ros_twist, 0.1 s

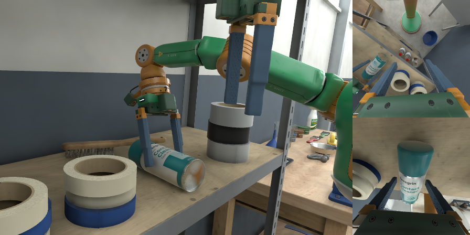R 403 -255 42, -18 36 -91, -77 -63 -10, 80. L 329 -33 204, 0 0 -100, 0 100 0, 80. Camera 453 325 245, -11 -98 -19, -99 10 7

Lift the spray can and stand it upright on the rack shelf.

right_twist: {linear: {x: 0.003, y: 0.006, z: -0.049}, angular: {x: 0.00, y: 0.00, z: 0.00}}
right_gripper: {position: 0.080}
left_twist: {linear: {x: 0.000, y: 0.000, z: 0.000}, angular: {x: 0.00, y: 0.00, z: 0.00}}
left_gripper: {position: 0.080}
